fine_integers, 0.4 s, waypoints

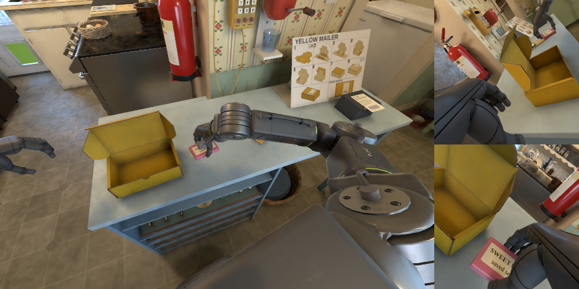R 461 -160 910, -1 14 -99, 100 6 0, 50, tips 13 9 105, 17 71 105, 4 71 105, -10 71 103, -23 68 92. L 587 259 954, 3 -25 -97, -40 89 -24, 45, tips 13 -10 104, 18 -68 105, 4 -68 105, -10 -69 102, -23 -70 91. Base. Head -28 50. Camera 141 -36 1346, 55 -30 -78, -47 -88 1
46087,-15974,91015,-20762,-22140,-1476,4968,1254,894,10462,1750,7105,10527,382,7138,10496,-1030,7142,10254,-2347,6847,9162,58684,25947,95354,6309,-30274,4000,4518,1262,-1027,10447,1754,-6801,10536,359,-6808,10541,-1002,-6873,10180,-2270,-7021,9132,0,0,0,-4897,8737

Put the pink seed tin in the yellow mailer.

49364,-253,90791,-22158,-20901,-1554,3500,1258,3308,10059,1675,5797,10417,412,6430,10395,-990,6783,10240,-2369,6827,9164,58688,26021,95323,6304,-30275,4023,4561,1274,-995,10449,1751,-6841,10579,358,-6756,10493,-1004,-6929,10179,-2280,-7023,9130,24,7,6,-4893,8737
